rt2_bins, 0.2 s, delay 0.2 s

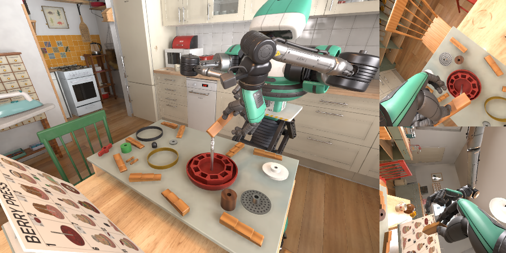R 498 77 373, 87 -14 -48, 42 71 56, 3, tips 14 35 124, 23 53 126, 5 54 125, -10 42 56, -22 42 51. L 560 109 362, -17 -71 -69, 15 -71 69, 35, tips 15 -21 125, 24 -72 126, 6 -72 126, -10 -40 66, -21 -39 59. Base. Camera 978 359 595, -62 -64 -45, -71 71 -3

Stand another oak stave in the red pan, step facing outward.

0 143 117 123 149 157 97 255 128 128 128 128 128 128 128 128 128 128 128 128 128 128 128 141 143 105 145 109 87 161 128 128 128 128 128 128 128 128 128 128 128 128 128 128 128 128 128 128
